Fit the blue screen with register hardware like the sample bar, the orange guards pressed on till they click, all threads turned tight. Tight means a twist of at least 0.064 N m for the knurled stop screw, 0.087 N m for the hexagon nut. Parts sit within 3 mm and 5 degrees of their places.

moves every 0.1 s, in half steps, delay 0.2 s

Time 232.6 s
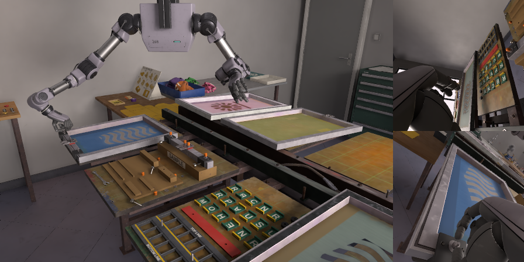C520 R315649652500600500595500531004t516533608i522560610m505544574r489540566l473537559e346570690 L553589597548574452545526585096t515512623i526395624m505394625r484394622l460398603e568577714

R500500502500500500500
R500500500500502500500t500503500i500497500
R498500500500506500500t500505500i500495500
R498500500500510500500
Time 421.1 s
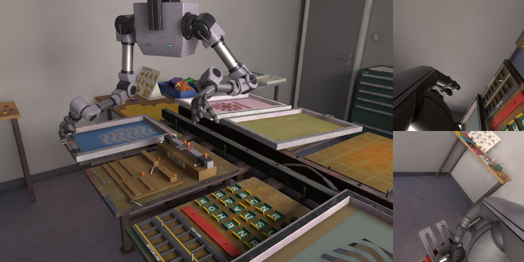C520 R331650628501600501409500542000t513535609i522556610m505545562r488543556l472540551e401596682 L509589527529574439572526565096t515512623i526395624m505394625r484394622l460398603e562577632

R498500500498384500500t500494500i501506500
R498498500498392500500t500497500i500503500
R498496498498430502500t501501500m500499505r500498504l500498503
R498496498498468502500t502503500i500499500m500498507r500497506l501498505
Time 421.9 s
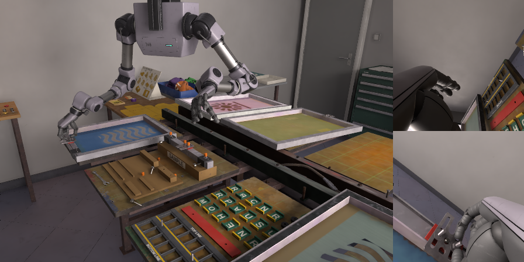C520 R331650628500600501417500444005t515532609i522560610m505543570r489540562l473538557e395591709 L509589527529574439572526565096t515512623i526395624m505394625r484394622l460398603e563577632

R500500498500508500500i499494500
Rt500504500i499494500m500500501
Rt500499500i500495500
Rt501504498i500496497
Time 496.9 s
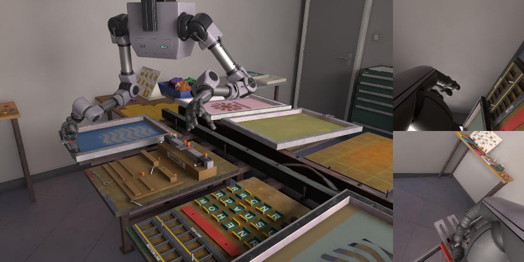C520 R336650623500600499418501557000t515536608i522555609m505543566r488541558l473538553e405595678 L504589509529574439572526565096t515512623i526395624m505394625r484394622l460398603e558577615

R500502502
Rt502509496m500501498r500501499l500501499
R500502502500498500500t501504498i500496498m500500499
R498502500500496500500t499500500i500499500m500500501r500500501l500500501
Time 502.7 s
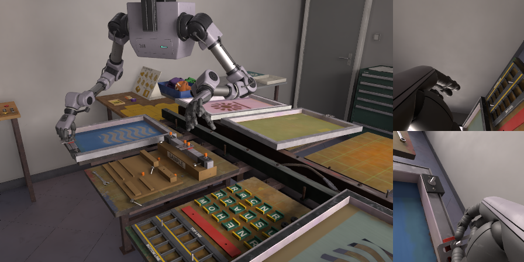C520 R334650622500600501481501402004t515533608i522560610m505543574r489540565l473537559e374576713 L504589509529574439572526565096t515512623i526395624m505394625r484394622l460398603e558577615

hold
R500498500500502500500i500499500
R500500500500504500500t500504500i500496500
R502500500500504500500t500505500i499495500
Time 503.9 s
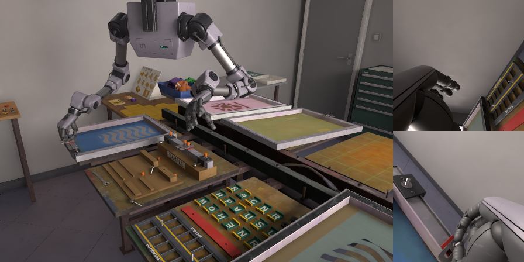C520 R334650622501600500430501428000t515536608i522556610m505543573r489540565l473537558e390583709 L504589509529574439572526565096t515512623i526395624m505394625r484394622l460398603e558577615

R506504505502628500500t502508496i499491495m500500497l500500498
R506504505502626500500m500500497r500500497l500500498
R506504503502626500500
R506502501502590500500t503509496m500500497r500501497l500501498
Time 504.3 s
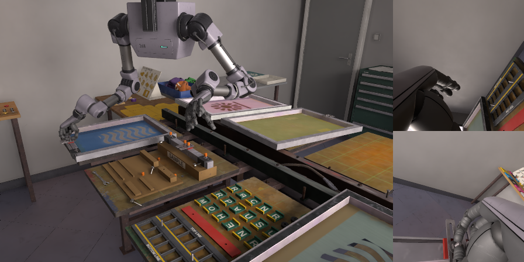C520 R335650623501600498400501509000t514536608i522555609m505543569r489540561l473537555e405593689 L504589509529574439572526565096t515512623i526395624m505394625r484394622l460398603e558577615

R504502500504546500500
hold
Rm500501498r500501499l500501498
Rt503508496i500493496r500501499l500501499
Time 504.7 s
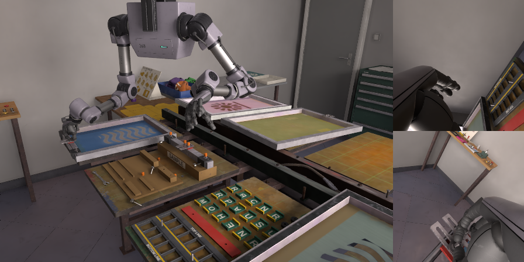C520 R335650623499600499425500566000t514536608i522555609m505543565r488541558l473538553e403596673 L504589509529574439572526565096t515512623i526395624m505394625r484394622l460398603e558577615

R500502500500498498500t501504499i500497499m500500499
R500502500500494498500t500499500i500501500m500499501r500499501l500499501
R498504500500462500500r500499501
R496504500500420500500
R498502504500392500500t500498500i500501500
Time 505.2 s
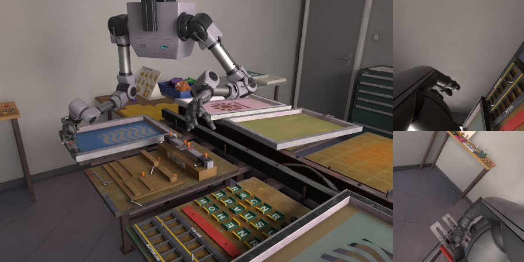C520 R335650623500600500425500566000t514536608i522555609m505543564r488542557l473539552e403596672 L504589509529574439572526565096t515512623i526395624m505394625r484394622l460398603e558577615

R496500502500384500500t500497500i500502500
R496500500498384500500i500503500
R496500496498384500500t500499500
R498498498498384500500i500502500m500500504r500499503l500500503
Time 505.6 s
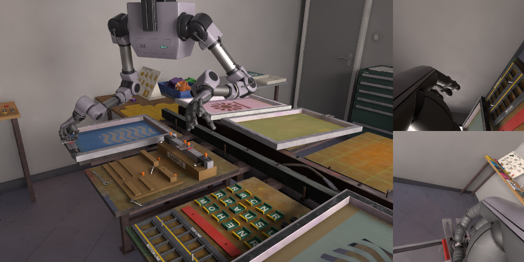C520 R335650623500600500400500506001t514533608i522556609m505543565r488541557l473538552e405593689 L504589509529574439572526565096t515512623i526395624m505394625r484394622l460398603e558577615

R498498496498386500500t501501500m500500506r500499506l500499505
R498498496498386500500m500500506
R500498496498388500500m500501505r500500505l500500504
R500496496496416500500m500501504
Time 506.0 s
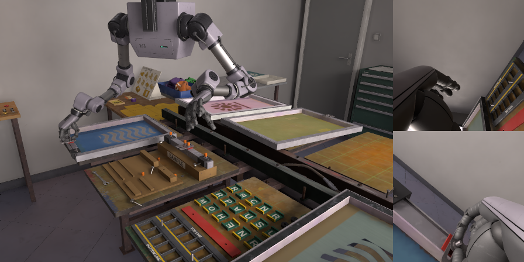C520 R334650622500600501427501432003t514532608i522559609m505543568r489540560l473538555e392585707 L504589509529574439572526565096t515512623i526395624m505394625r484394622l460398603e558577615

R500496498498458498500r500500502
Rl500500501
Rr500500501
hold
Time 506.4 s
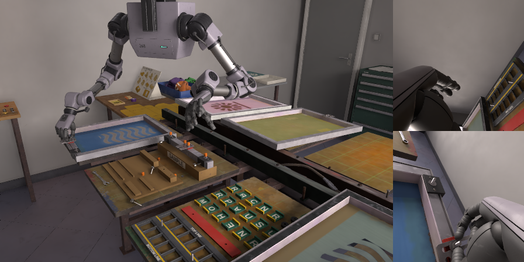C520 R334650622500600500476500403003t515533608i522559609m505544574r489540565l473538559e375576713 L504589509529574439572526565096t515512623i526395624m505394625r484394622l460398603e558577615

Rt501504500i500497500
Rt501505500i500496500
R500502498500502500500i499496500
R500500498500504500500t500499500i500495500
R500502500500532500500t500500499i500499499
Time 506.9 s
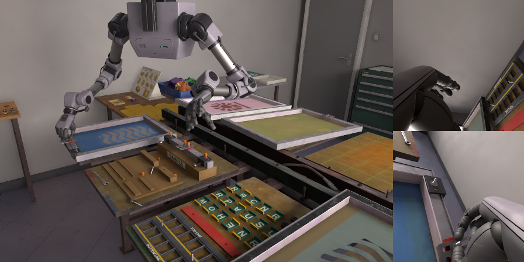C520 R334650622501600500476501403000t516536608i522557609m505544574r489540566l473538559e375576713 L504589509529574439572526565096t515512623i526395624m505394625r484394622l460398603e558577615

R500502502500572500500t501504498i500497498m500500498r500500498l500500499
R504504504500600500500m500500497r500500497l500500497
R504502504500612500500t501506498i500496498m500500497
R504502504500616502500i500495498m500500497r500500497
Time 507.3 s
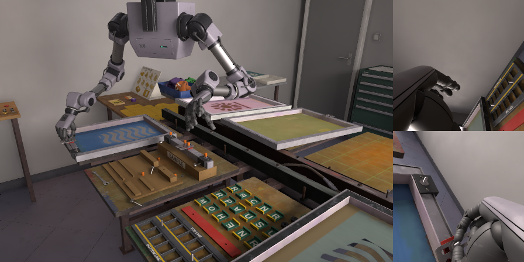C520 R334650622501600500455501411000t515535608i522555609m505544574r489540566l473538559e382579712 L504589509529574439572526565096t515512623i526395624m505394625r484394622l460398603e558577615

R504502502500618502500t501507498i500494497m500500497r500500497l500500498
R504502502502618502500t501507497i499493496m500500497l500500498
R504502502502614500500t501508497m500500497r500500497l500500498
R506502501502618500500i500492496m500500497l500500498
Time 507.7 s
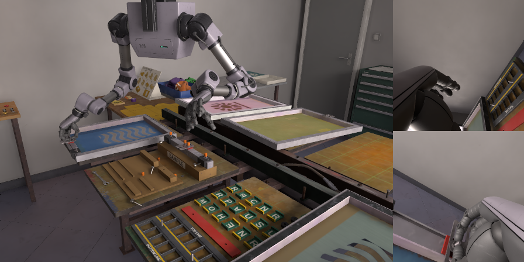C520 R334650623501600499404501471000t515536608i522556609m505544570r489540562l473538556e401590699 L504589509529574439572526565096t515512623i526395624m505394625r484394622l460398603e558577615

R506502501502616500500
R504502500502592500500t502508496m500500497r500501498l500501498
R502502500502546500500
R502502500502516500500
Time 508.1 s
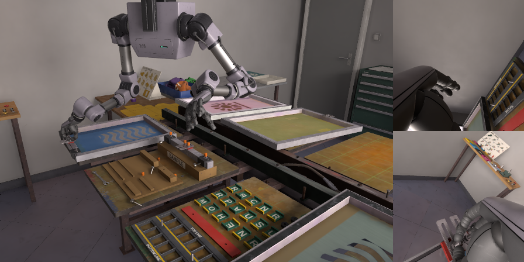C520 R335650623500600499413501550000t515536608i522556609m505544566r489540559l473538554e405595678 L504589509529574439572526565096t515512623i526395624m505394625r484394622l460398603e558577615

Rm500501498r500501499l500501499
hold
R500502500500498500500t501504498i500496498m500501500
R498502500500496500500t499500500i500499500m500499501r500499501l500499501
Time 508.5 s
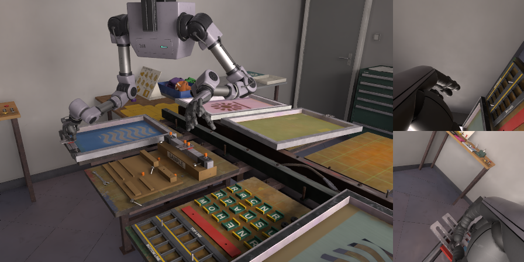C520 R336650623499600500426500567000t515536608i522555609m505544564r488541557l473539552e403596672 L504589509529574439572526565096t515512623i526395624m505394625r484394622l460398603e558577615

R498502500500468500500t500499500i500501500
R496502500500424498500t500499500
R496502502500388500500t501498500i500502500
R496500502498376500500i500502500
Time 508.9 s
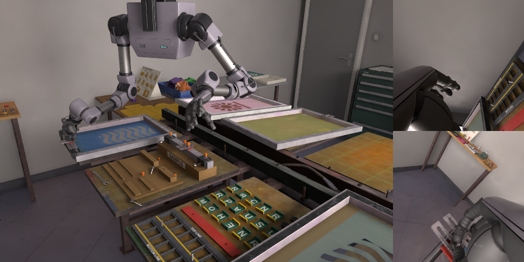C520 R335650623500600499420500561000t514536608i522555609m505544564r488541558l473538553e404596674 L504589509529574439572526565096t515512623i526395624m505394625r484394622l460398603e558577615

R496498500498374500500t500498500i500503500
R496498498498372500500
R498498496498372502500t500499500m500500502r500500501l500500501
R499498494496376500500i500501500m500500506r500500504l500500504
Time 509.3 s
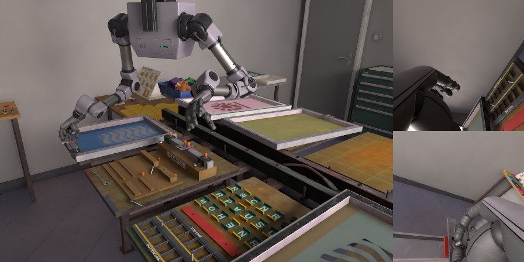C520 R335650623501600500401501483002t515534608i522558609m505544564r488541558l473538553e403591695 L504589509529574439572526565096t515512623i526395624m505394625r484394622l460398603e558577615

R499496494498378500500r500499506l500499505
R498496496498382500500m500500506
R500496496496402498500m500500504r500500504l500500503
R500496496496442498500m500500504
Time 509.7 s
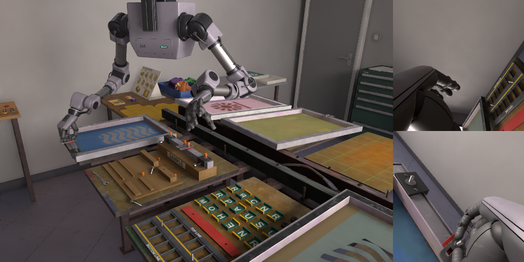C520 R334650622500600501451501413004t515532608i522560609m505544569r489540561l473538556e384580711 L504589509529574439572526565096t515512623i526395624m505394625r484394622l460398603e558577615

hold
Rr500500501
R500500500m500500501
Rt501502500i500498500r500500501
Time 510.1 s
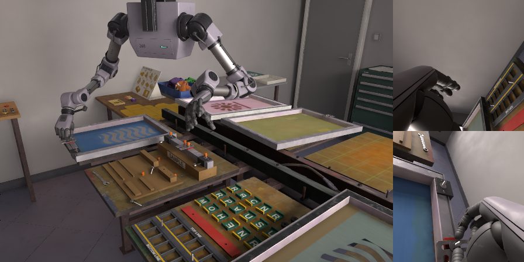C520 R334650621500600500494500400004t515532608i522560609m505544573r489540565l473538559e369573713 L504589509529574439572526565096t515512623i526395624m505394625r484394622l460398603e558577615

Rt501505500i500495500
R500500500502502500500
R500500500502506500500t500504500i500495500
R502500500500518500500t500499500i500499500
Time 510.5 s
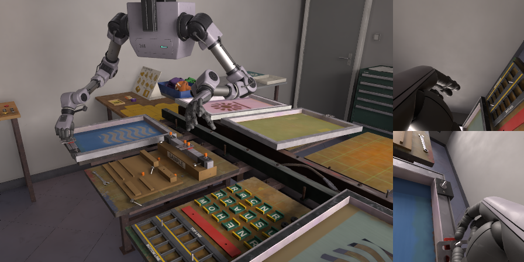C520 R334650621501600500494500400001t516534608i522558609m505544574r489540566l473538559e369573713 L504589509529574439572526565096t515512623i526395624m505394625r484394622l460398603e558577615

R500502502500554500500t500502498i500497498m500500499r500500499
R502504504500590500500t501503498m500500497r500500497l500500498
R504504504500612500500t501505498i500495497
R504502504500620500500m500500497r500500497l500500497
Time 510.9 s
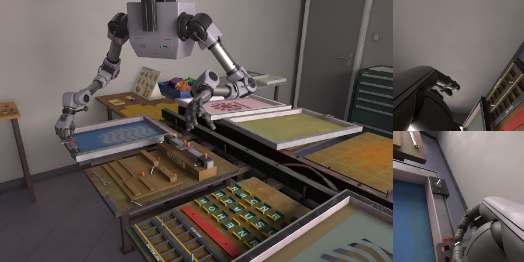C520 R334650622501600500477501403000t516535608i522555610m505544574r489540566l473538559e374576713 L504589509529574439572526565096t515512623i526395624m505394625r484394622l460398603e558577615

R504502504500624502500t501506498i499494497m500500497r500500497
R504502504502624502500i500493497m500500497l500500498
R504502504502628500500t501507497i500492496m500500497r500500497l500500498
R504502502502626500500m500500497r500500497l500500498
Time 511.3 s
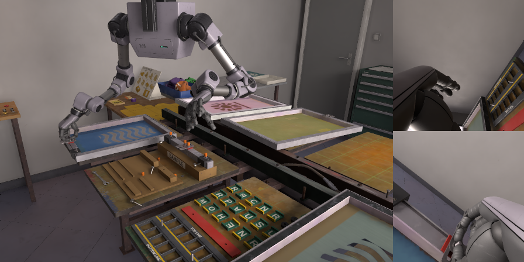C520 R334650622501600499413501450000t516536608i522556610m505544570r489540562l473538556e397587704 L504589509529574439572526565096t515512623i526395624m505394625r484394622l460398603e558577615

R506502503502626500500t501508496i499492495m500500497l500501498
R506502501502620500500m500500497r500501498l500501498
R504502500504580500500
R502502500504534500500m500501498r500501498l500501498
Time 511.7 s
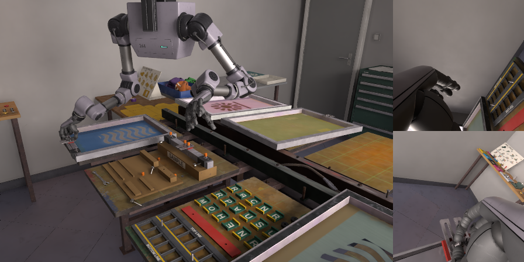C520 R335650623500600498407501536000t516536608i522555610m505544566r489540559l473538554e405595682 L504589509529574439572526565096t515512623i526395624m505394625r484394622l460398603e558577615

R502502502
hold
Rt501507497i499493496m500500499r500501499
R500502502500498500500t501503499i500497499r500501500
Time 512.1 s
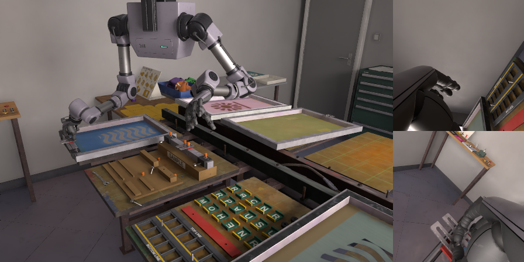C520 R335650623499600499426500567000t515536608i522555610m505545564r488541557l472539552e403596672 L504589509529574439572526565096t515512623i526395624m505394625r484394622l460398603e558577615

R500502502500490500500t500499500i500501500m500500501r500500501
R498502502500452500500m500500501r500499501
R496502502500410498500t500499500i500502500
R496502502500386500500t500498500
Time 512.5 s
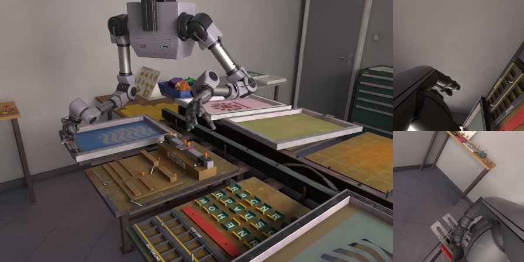C520 R335650623499600499424500565000t516536608i522555610m505545563r488542556l472540551e403596673 L504589509529574439572526565096t515512623i526395624m505394625r484394622l460398603e558577615

R494500499498380500500t500497500i500503500
R496498496498378500500i500502500
R496498496498376500500t500499500
R498498496496376500500t500501500i500501500m500499504r500499504l500499504
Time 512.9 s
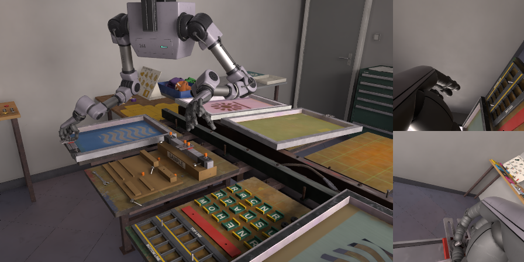C520 R335651623501600500400501499003t515533608i522557610m505545564r488541557l472540551e405593691 L504589509529574439572526565096t515512623i526395624m505394625r484394622l460398603e558577615

R498498496496376500500i500501500m500500506r500499506
R500498496498380500500m500499505l500499504
R501496494498386500500m500500504l500499503
R501496494496420500500
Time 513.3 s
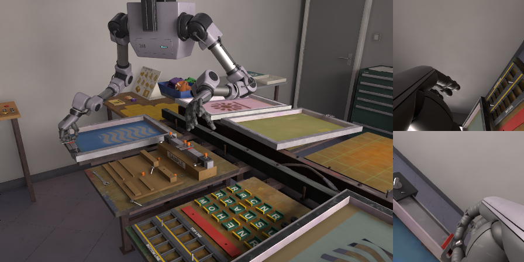C520 R334651622501600501435501424003t515533608i522559609m505544567r489540560l473539554e389583709 L504589509529574439572526565096t515512623i526395624m505394625r484394622l460398603e558577615

R498496498496460498500m500500503r500500502l500499502
R502500500498490498500l500500502
Rm500500502r500500502l500500502
R500500498r500500502
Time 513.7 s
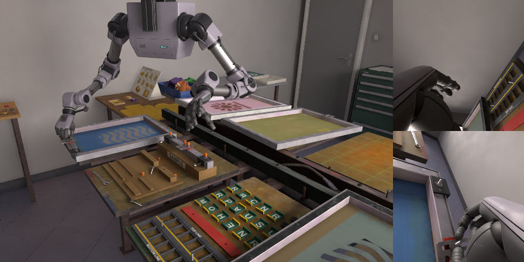C520 R334650622500600500487500401003t515533608i522560609m505544571r489540563l473538557e372574713 L504589509529574439572526565096t515512623i526395624m505394625r484394622l460398603e558577615

Ri500499500m500500501l500500501
Rt500504500i500496500m500500501
R500500500500502500500t500505500i500495500
R500500500500504500500i500495500
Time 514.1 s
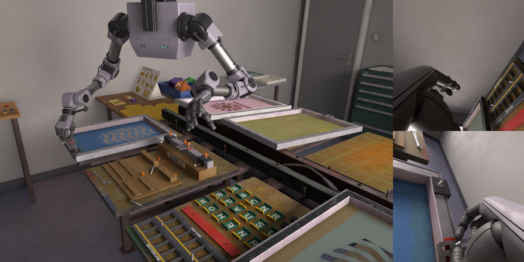C520 R334650622500600500487500401003t515533608i522559610m505544573r489540566l473538559e371574713 L504589509529574439572526565096t515512623i526395624m505394625r484394622l460398603e558577615

R500500500500508500500t500498500
R500502500500536500500t501501499i500498498r500500499
R500502504502574500500t501504498i500497497m500500497r500500497l500500498
R503502506502604500500i500496498
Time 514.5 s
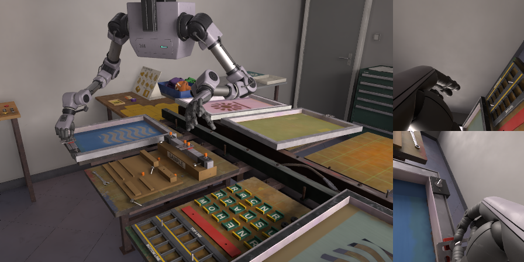C520 R334650622500600500484500401000t515536609i522555610m505544574r489540566l473538559e372575713 L504589509529574439572526565096t515512623i526395624m505394625r484394622l460398603e558577615

R504502504500618500500t501505498m500500497r500500497l500500497
R504502504500622500500i500494497m500500497r500500497
R504502504500620502500t501506498i500493497m500500497l500500498
R506502503502624502500t501506497i500493496m500500497r500500497l500500498
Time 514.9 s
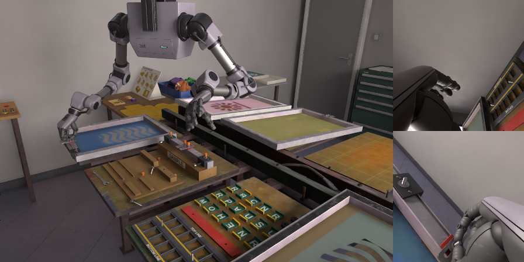C520 R334650622501600500428501430000t515536608i522556610m505544571r489540563l473538557e391584708 L504589509529574439572526565096t515512623i526395624m505394625r484394622l460398603e558577615

R506502503502624502500t501507497i499492496m500500497l500500498
R506504501502622500500t501508496i499492495m500500497r500501497l500500498
R506502501502622500500
R506502501502598500500m500500497r500501498l500501498
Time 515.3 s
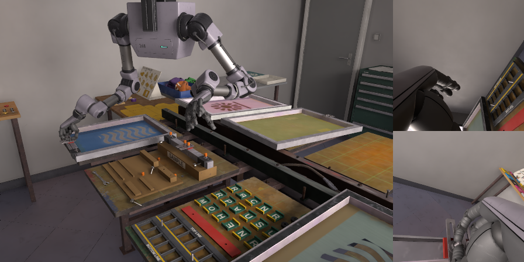C520 R335650623501600499400501508000t515536608i522555610m505544568r489540560l473538555e405593689 L504589509529574439572526565096t515512623i526395624m505394625r484394622l460398603e558577615

R504502500502550500500
Rm500501498r500501498l500501498
hold
hold
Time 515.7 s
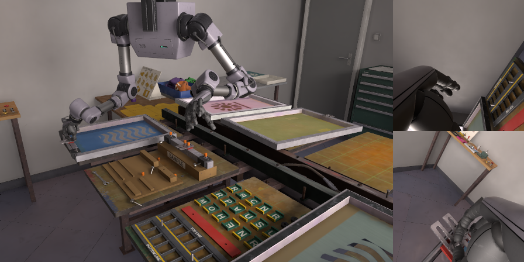C520 R336650623499600499425500566000t515536608i522555610m505544564r488541557l473538553e403596673 L504589509529574439572526565096t515512623i526395624m505394625r484394622l460398603e558577615

R500502500500496500500t501504498i500496498
R498502500500486500500t500499500i500499500m500499500r500499501l500500501
R496502500500448500500i500501500
R496502500500404500500t500499500
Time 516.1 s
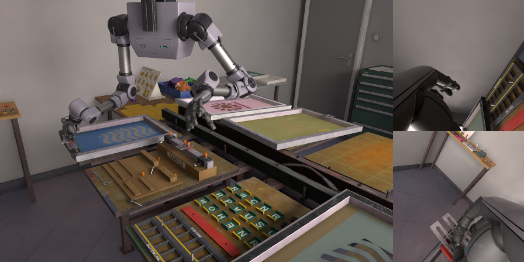C520 R336650623500600499425500566000t515536608i522555610m505545563r488542556l473539551e403596673 L504589509529574439572526565096t515512623i526395624m505394625r484394622l460398603e558577615

R496502502500378500500t500499500i500502500
R496500502500374500500t500498500i500502500
R496498498498374500500t500497500i500503500
R498498496498376500500t500498500
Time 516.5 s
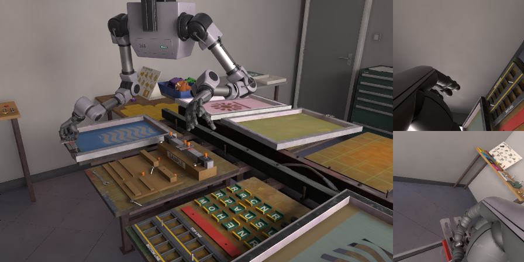C520 R335650623501600500401501517001t515534608i522556609m505544563r488541557l473539552e405594686 L504589509529574439572526565096t515512623i526395624m505394625r484394622l460398603e558577615

R498498496496374500500t500500501
R499498494496374500500t500501500i500502500m500500503r500500502l500499502
R498498496496380500500
R501496494498388500500m500500503r500500502
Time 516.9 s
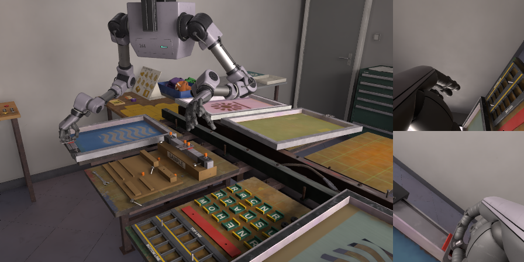C520 R334651622501600501425502434004t515532608i522559609m505544563r488541557l473539552e393585707 L504589509529574439572526565096t515512623i526395624m505394625r484394622l460398603e558577615

R500496496498420500500i500500501
R500496496496464498500m500500502r500499502l500500501
Rm500500504r500499504l500500503
Rm500500506r500499505l500500504
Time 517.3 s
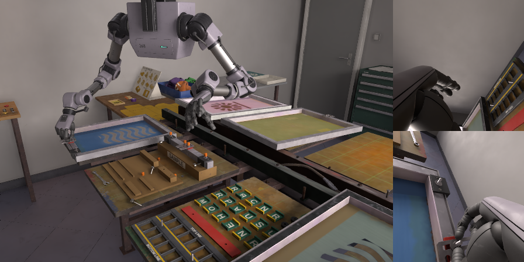C520 R334650622500600501488501401004t515533608i522560609m505544567r488541559l473538554e372575713 L504589509529574439572526565096t515512623i526395624m505394625r484394622l460398603e558577615

R500500500500500500500i500499500m500500506r500500506l500500504
R500500500t501504501i500495500r500500504
Ri500495500r500500502
R500500500500502500500t500504500i499494499
